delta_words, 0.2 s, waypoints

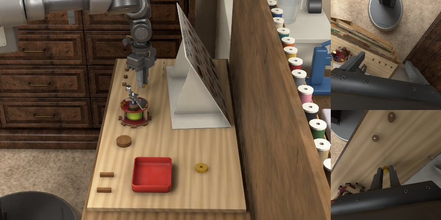R -91 1002 1701, 0 100 -1, 59 1 81, 18. L -334 763 1768, 0 100 0, -22 0 98, 110. Base. Camera 1912, -1 55 83, 100 1 0

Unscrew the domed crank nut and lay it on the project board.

R down 17 near 1 cw 1 close 8 L right 0 B500500500
